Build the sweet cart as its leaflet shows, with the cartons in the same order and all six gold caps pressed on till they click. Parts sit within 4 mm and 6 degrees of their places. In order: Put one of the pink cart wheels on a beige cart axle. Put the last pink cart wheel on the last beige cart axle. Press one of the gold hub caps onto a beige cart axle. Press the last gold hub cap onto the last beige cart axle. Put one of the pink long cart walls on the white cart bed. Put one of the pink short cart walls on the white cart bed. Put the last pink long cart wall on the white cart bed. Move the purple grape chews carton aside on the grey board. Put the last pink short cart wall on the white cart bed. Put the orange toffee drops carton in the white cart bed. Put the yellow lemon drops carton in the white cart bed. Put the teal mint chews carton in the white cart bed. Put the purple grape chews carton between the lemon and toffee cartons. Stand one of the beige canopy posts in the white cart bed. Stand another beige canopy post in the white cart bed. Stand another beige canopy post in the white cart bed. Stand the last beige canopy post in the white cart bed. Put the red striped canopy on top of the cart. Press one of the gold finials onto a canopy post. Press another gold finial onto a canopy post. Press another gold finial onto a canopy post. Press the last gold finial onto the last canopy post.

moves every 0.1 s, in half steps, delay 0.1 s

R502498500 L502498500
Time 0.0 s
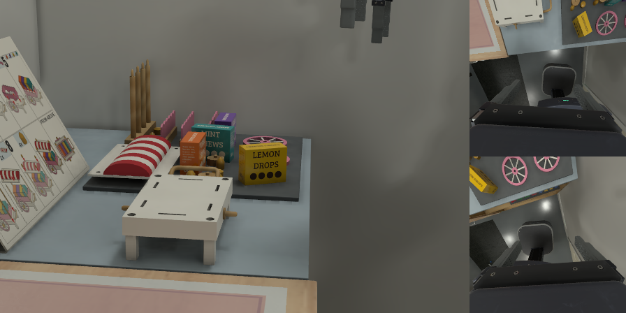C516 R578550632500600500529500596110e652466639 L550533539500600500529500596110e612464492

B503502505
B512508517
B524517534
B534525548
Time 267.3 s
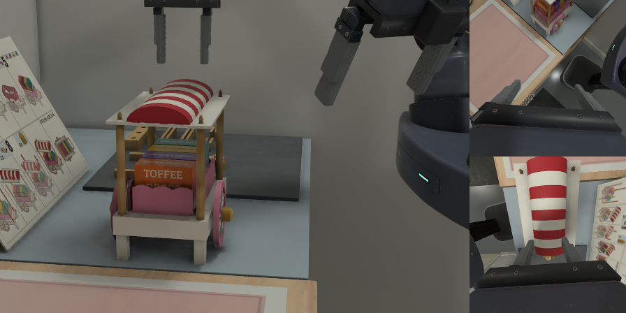C516 R485549536500600490400501506048e544474586 L539540429475588539584500554110e609458453

R520516604486490498500
R519520602486492498500
R521524602488492498500
R521528600488490500500
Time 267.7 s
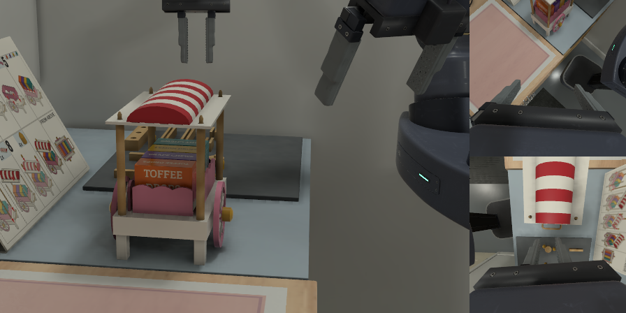C516 R489553558502598480400502499030e552471604 L539539429475588539584500554110e609458453

R519534600486490500500
R519538598486492498500
R519546596486492498500
R519552588488490500500
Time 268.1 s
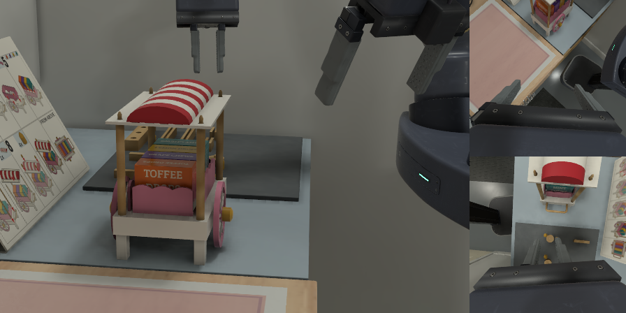C516 R493561580505595470400502492030e558472617 L539539429475588539584500554110e609458453

R519562584488490500500
R516572577486490500500
R513582563486490498500
R511588549488492498500
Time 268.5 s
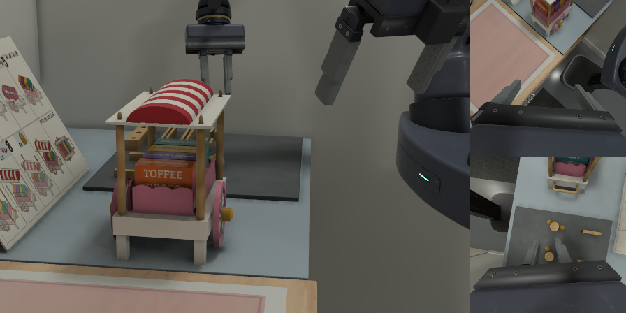C516 R496576597508591460401501484030e558478627 L539539429475588539584500554110e609458453

R509592535488492500500
R507586521488492502500
R505566509492494501500
R503544504496496501500
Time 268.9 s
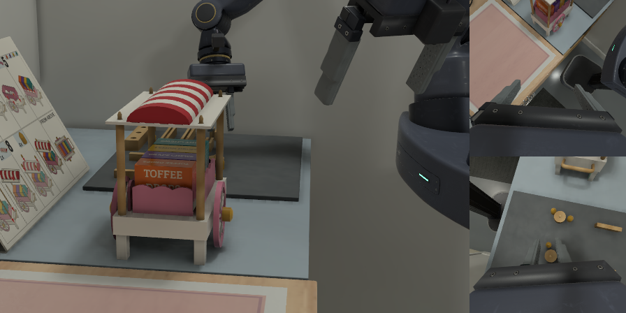C516 R498595604511587452402500478030e552492636 L539539429475589539584500554110e609458453

R502518500
R502504500500500500500
hold
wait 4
R502514500
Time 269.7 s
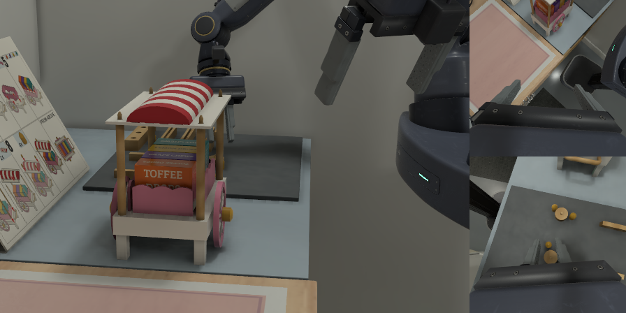C516 R498599604512587451403500477030e550496638 L539539429475589539584500554110e609458453

R502530500
R502542500
R500544500
R502540500
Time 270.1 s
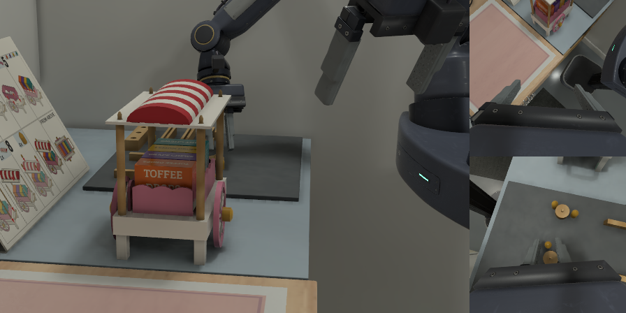C516 R498603604512587451403500477030e548500639 L539539429475589539584500554110e609458453

R502530500
R502514500
hold
hold
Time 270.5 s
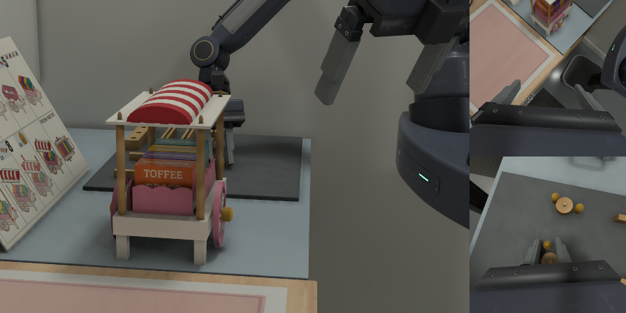C516 R498611604512587451403500477030e545505639 L539539429475589539584500554110e609458453

R502498500500500500470
hold
hold
hold
hold
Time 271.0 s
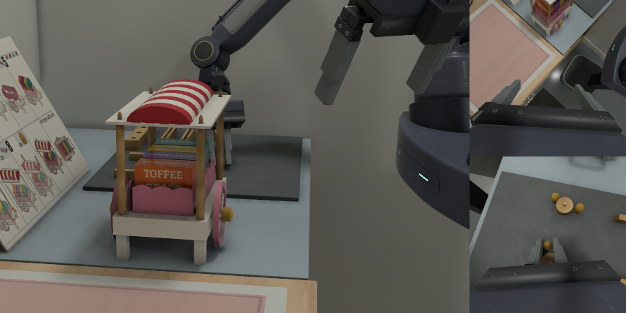C516 R498611604512587451403500477016e545505639 L539539429475589539584500554110e609458453

hold
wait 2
R500470502
R500438500500502500500
R499416496500514500500
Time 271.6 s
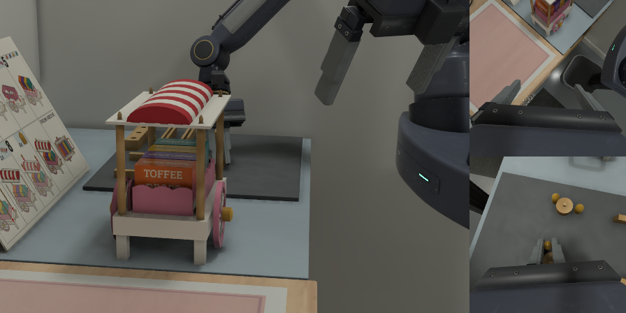C516 R498611604512587451403500477015e546503639 L539539429475589539584500554110e609458453

R499406490500526500500
R493398483500532500500
R490396471498534500500
R488400459498534500500
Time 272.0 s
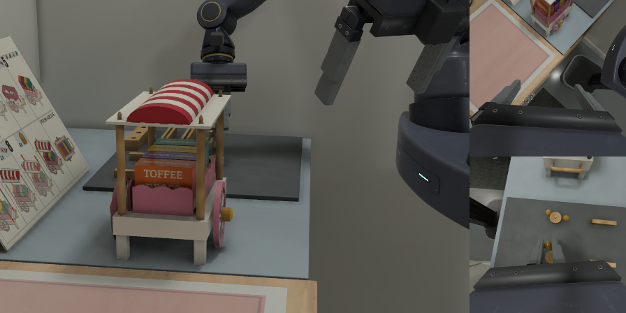C516 R496589602503587451400500494015e555488636 L539539429475589539584500554110e609458453

R485406452500534500500
R481412438500534500500
R477420429498534498500
R476434423498534500500
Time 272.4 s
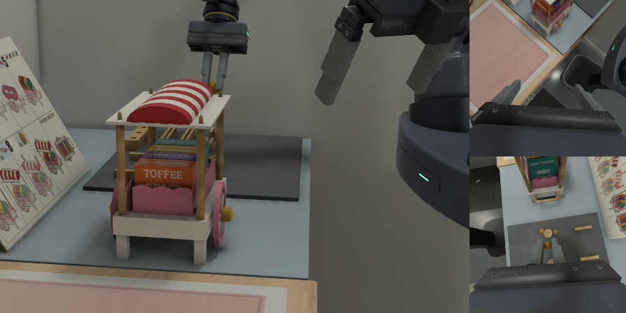C516 R493571593491587451401500517015e564475628 L539539429475589539584500554110e609458453

R473440413500536500500
R472450407500536500500
R472458405500536500500
R472466405500536500500
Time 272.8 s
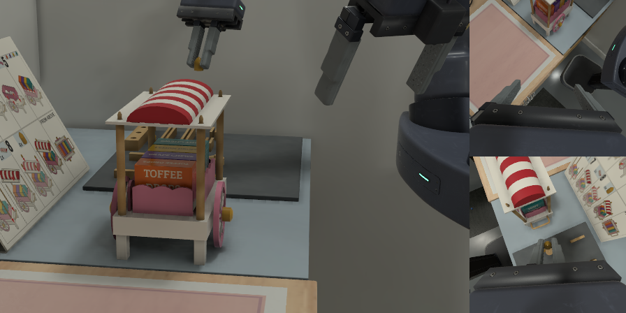C516 R486556573478587455410500544015e566468619 L539539429475589539584500554110e609458453

R471470403500534500500
R471476401498534500500
R471480401498536502500
R471484401500536502500
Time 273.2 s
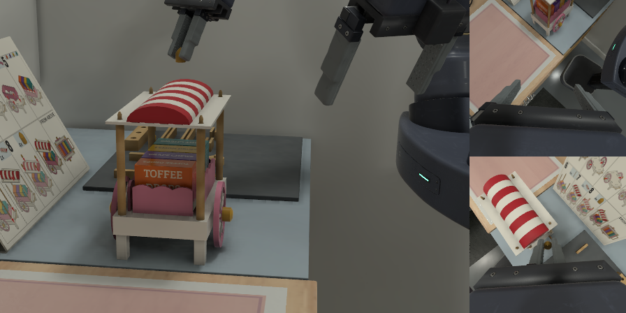C516 R480550551468587462425501566015e562465606 L539539429475589539584500554110e609458453

R471486401500536500500
R471490399500536500500
R471492401500536500500
R473496403500534502500
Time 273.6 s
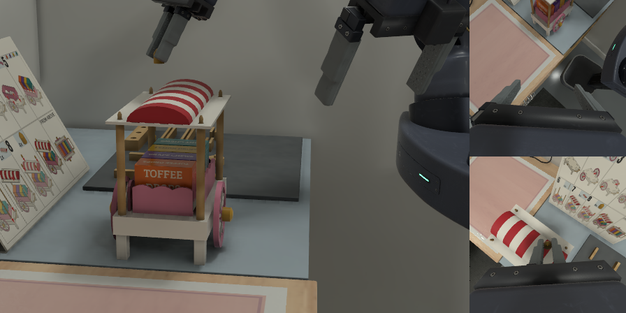C516 R474547532460587471442500582015e557465586 L539540429475589539584500554110e609458453

R473502401498536502500
R474512405498536500500
R475524413500534500500
R483538440500528502500
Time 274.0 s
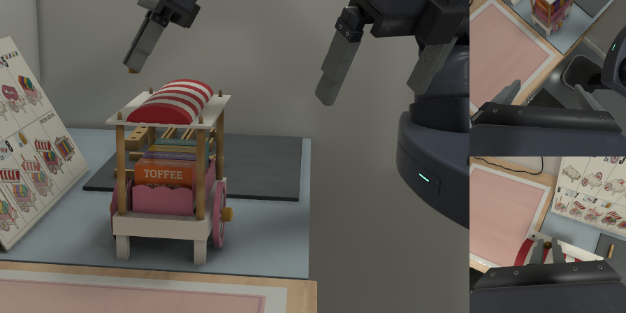C516 R466548507453587485469500595015e553471561 L539540429475589539584500554110e609458453

R491544465498522502500
R496534486498512500500
R500520498
hold
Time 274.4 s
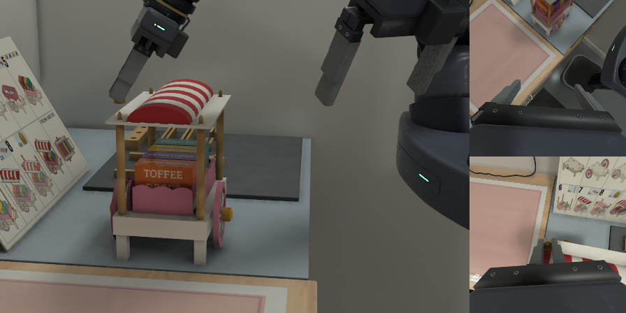C516 R463556498451587493485500599015e551480547 L539540429475589539584500554110e609458453

R503502504
hold
hold
hold
R502498502
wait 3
R504502501
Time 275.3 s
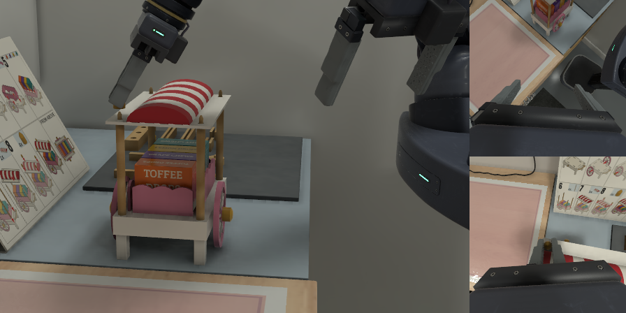C516 R463558498451587492485500599015e551480547 L539540429475588539584500554110e609458453

R506504501
R504506501
R503506504
R501508504
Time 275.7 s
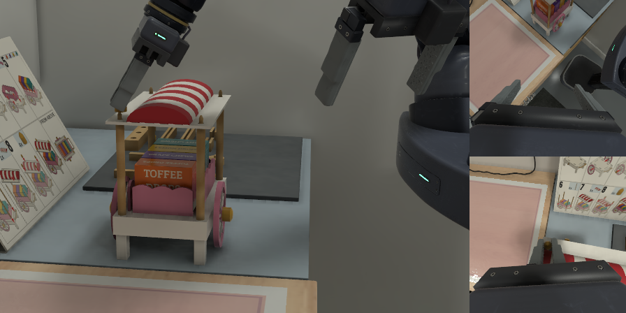C516 R464559497451587492485500599015e551480547 L539540429475588539584500554110e609458453

R500506502
R502506502
R502504502
hold
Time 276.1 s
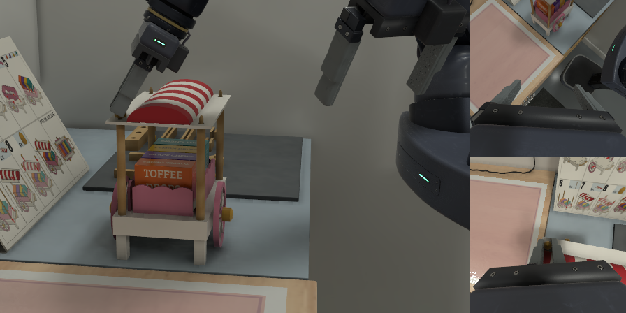C516 R464561498451587492485500599015e551481547 L539540429475588539584500554110e609458453

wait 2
R502500502
R502502502
R503506504
R503510504
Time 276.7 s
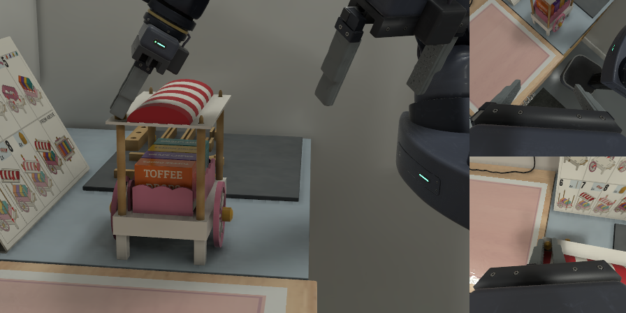C516 R464561497451587492485500599015e551481546 L539540429475588539584500554110e609458453

R503514504
R503518504
R503524504
R505528503
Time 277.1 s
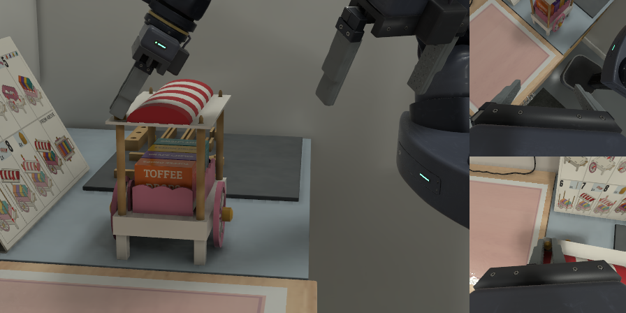C516 R464562497450586492485501599015e551481546 L539539429475588539584500554110e609458453

R502498502500500500500
R503498506502500498500
R501500504
hold
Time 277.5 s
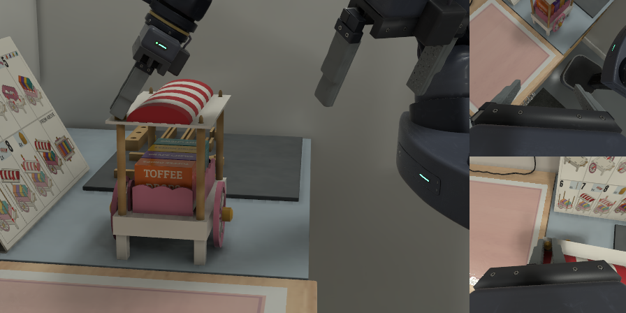C516 R464562497450586492485500599015e551481546 L539540429475588539584500554110e609458453

hold
hold
R503500504500500498510
hold
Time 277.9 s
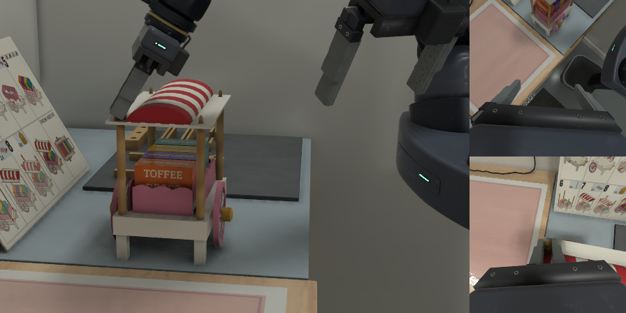C516 R464562497450586492485500599015e551481546 L539540429475588539584500554110e609458453

hold
hold
hold
hold
R502472502
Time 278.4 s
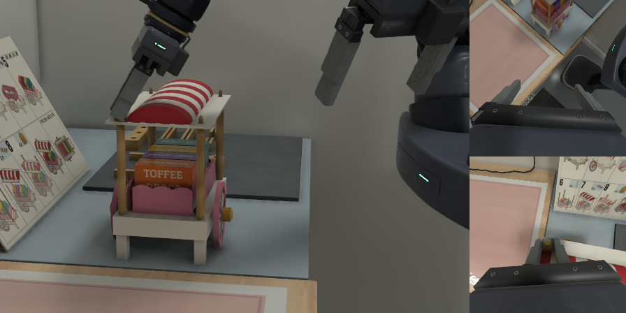C516 R464562498451587492485501599025e551481546 L539540429475588539584500554110e609458453

R503446506500502500504
R507430521501502496500
R512434543500502490500
R518450576500504488500
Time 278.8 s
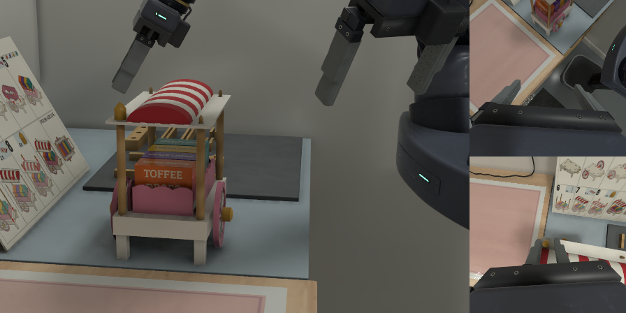C516 R464553499452587493486500599025e552478549 L539540429475588539584500554110e609458453

R523468602502506488500
R527484613502506486500
R527498613500504486500
R525506616500504486500
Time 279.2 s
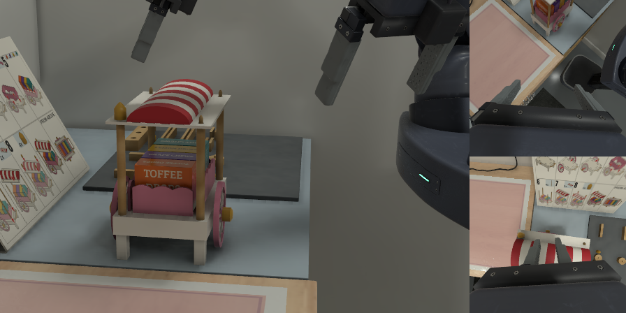C516 R469545522461592495490501599029e555469563 L539539429475588539584500554110e609458453

R525510612502504486500
R525516614502506486500
R527522613502506486500
R527532611502504486500
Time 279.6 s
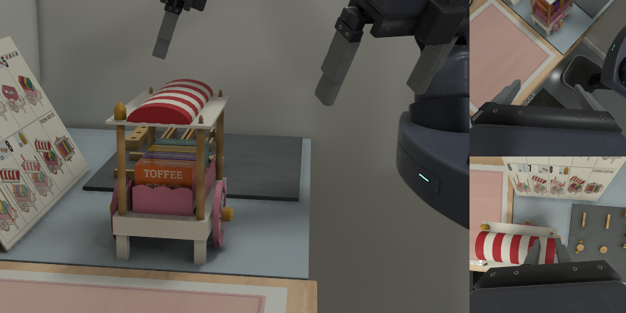C516 R474548543470595496493501600029e558465577 L539540429475588539584500554110e609458453

R526542603502504486500
R523556598502504486500
R521568588502504486500
R520582578500506486500
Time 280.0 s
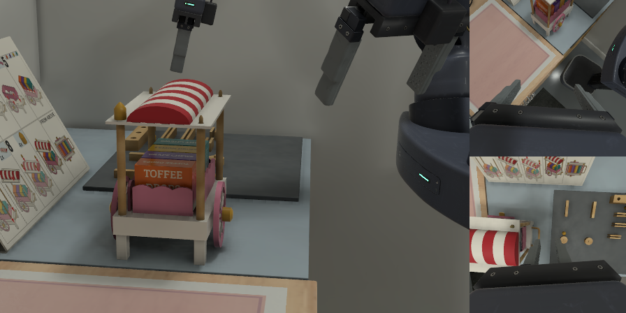C516 R479559568481598498496501600029e558464588 L539539429475588539584500554110e609458453

R518590564500506486500
R516598550502504486500
R512604539502504486500
R510600525502504488500
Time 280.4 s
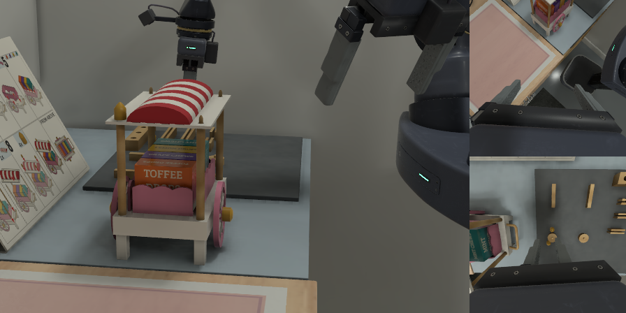C516 R482577580491600499500501600029e549471592 L539539429475588539584500554110e609458453

R509596517500504490500
R505574509501504492500
R505548503
R502522502500502498500
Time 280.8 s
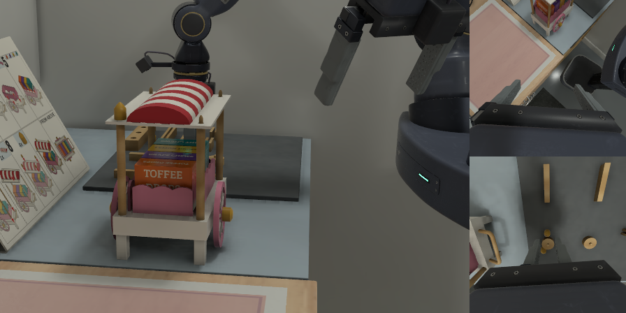C516 R484597583500600500503500600029e538481591 L539539429475589539584500554110e609458453

hold
hold
hold
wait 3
R502514502
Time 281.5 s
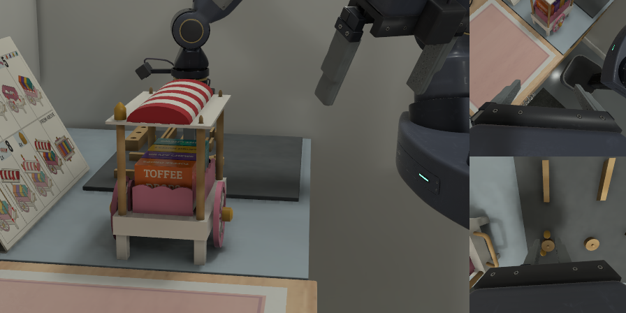C516 R484600584501600500503500600029e536483591 L539539429475589539584500554110e609458453

R502530502
R502542500
R502546500
R504540501
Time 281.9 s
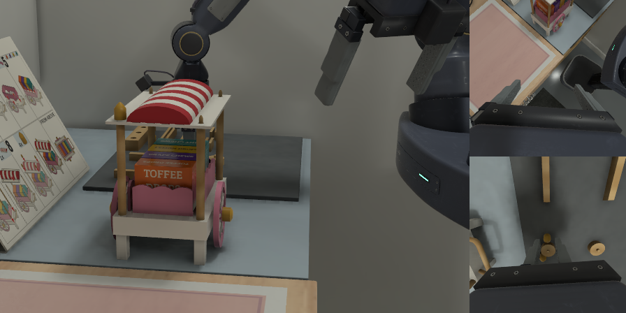C516 R484607583501600500503500600029e534487590 L539539429475589539584500554110e609458453

R502528502
R502514502
hold
hold
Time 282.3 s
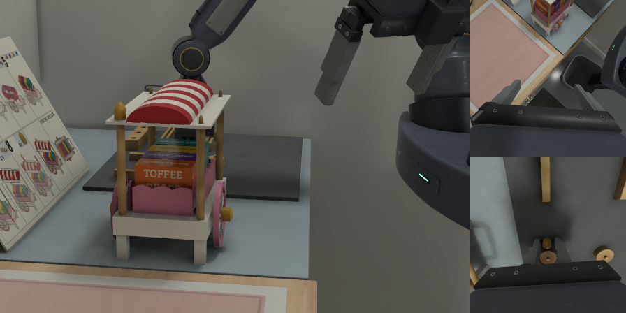C516 R484612583501600500504500600029e531491590 L539539429475589539584500554110e609458453

R502500500500500500470
hold
hold
hold
hold
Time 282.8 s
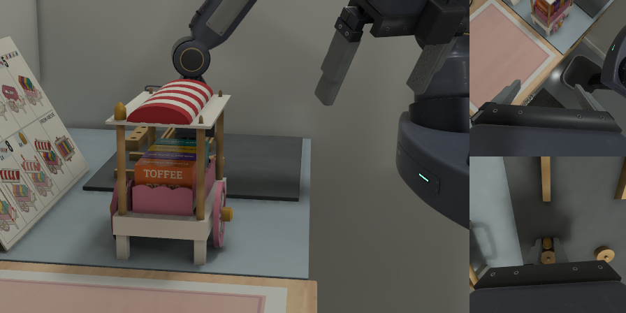C516 R484612583501600500503500600023e531491590 L539539429475589539584500554110e609458453

hold
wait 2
R500468502
R500438502
R502416498
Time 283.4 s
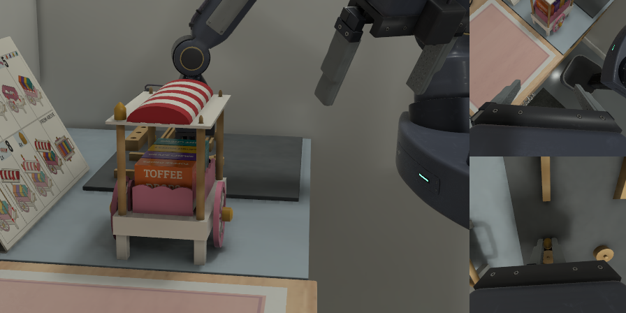C516 R484612583501600500504500600016e532490590 L539540429475589539584500554110e609458453

R503406493
R502398488
R503398481
R506398471
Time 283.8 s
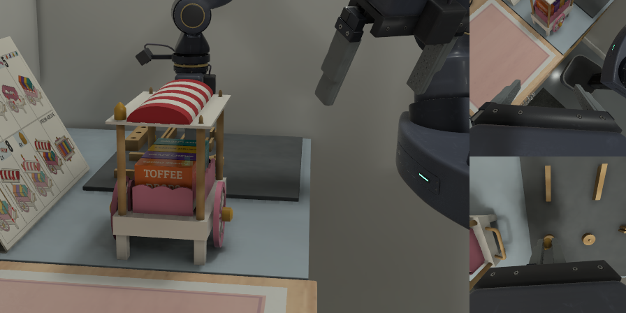C516 R484590582500600500504500600016e541478591 L539539429475589539584500554110e609458453

R506402461
R507406450
R507412440
R510424432
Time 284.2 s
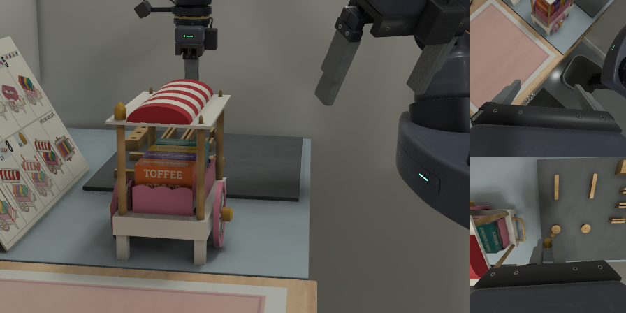C516 R485569573501600500504500600016e550469589 L539539429475589539584500554110e609458453

R511430424
R512438415
R511446409
R512454403
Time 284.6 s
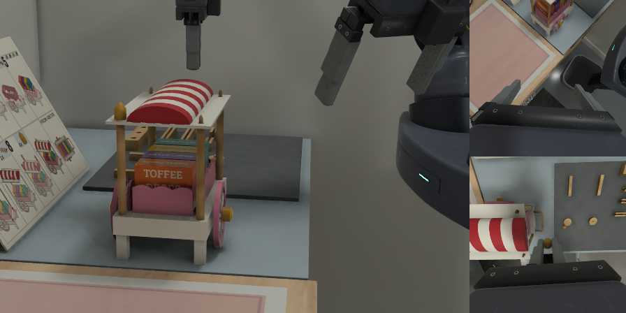C516 R487555559501600500503500600016e555466583 L539540429475589539584500554110e609458453

R512462403
R512468403
R513474401
R513480399
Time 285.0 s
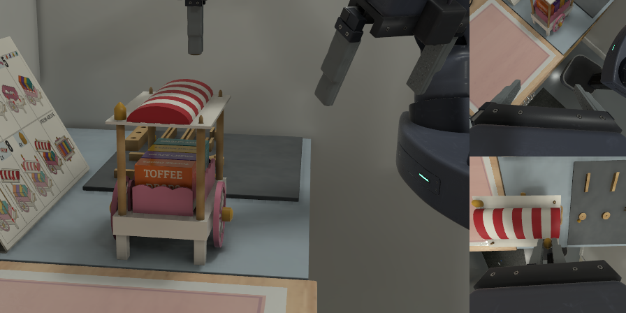C516 R489546538501600500504500600016e555467573 L539540429475589539584500554110e609458453

R513484397
R513494395
R511508401
R513530409
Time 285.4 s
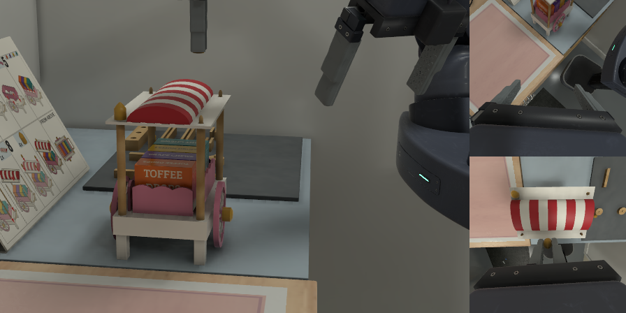C516 R491542513501600501504499600016e553472560 L539540429475589539584500554110e609458453

R511550426
R507564450
R502564475
R503546493
